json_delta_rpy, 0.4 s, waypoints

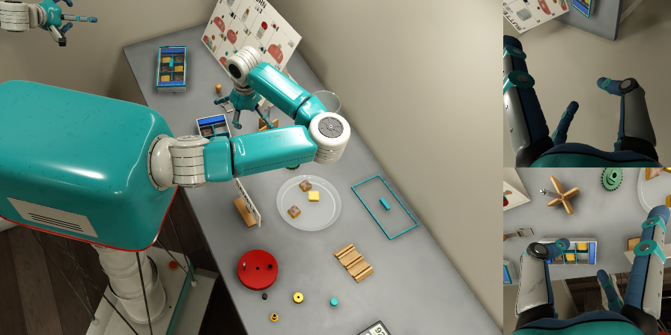R 352 -316 193, 1 0 -100, -96 27 -1, 59, tips 0 -41 124, 94 0 111, 0 31 124, -96 0 109. L 489 259 330, 81 -12 -57, -58 -2 -82, 43, tips 0 28 123, 96 0 108, 0 -28 123, -93 0 111. Base. Camera -517 -553 1272, 54 13 -83, 25 -97 1

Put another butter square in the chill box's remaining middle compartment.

{"right": {"position": {"x": -24.5, "y": -76.8, "z": -5.9}, "rotation": {"roll": -0.5, "pitch": 0.3, "yaw": 17.7}, "grip": 0.37, "thumb": {"thumb_x": 0.0, "thumb_y": 9.7, "thumb_z": -0.6}, "index": {"index_x": 1.9, "index_y": 0.0, "index_z": -1.8}, "middle": {"middle_x": 0.0, "middle_y": -2.4, "middle_z": -0.6}, "ring": {"ring_x": 0.0, "ring_y": 0.0, "ring_z": -1.0}}, "left": {"position": {"x": -0.1, "y": 0.1, "z": -0.1}, "thumb": {"thumb_x": 0.0, "thumb_y": -0.1, "thumb_z": 0.0}, "index": {"index_x": 0.2, "index_y": 0.0, "index_z": -0.1}, "middle": {"middle_x": 0.0, "middle_y": -0.3, "middle_z": 0.4}, "ring": {"ring_x": -3.2, "ring_y": 0.0, "ring_z": -3.2}}}
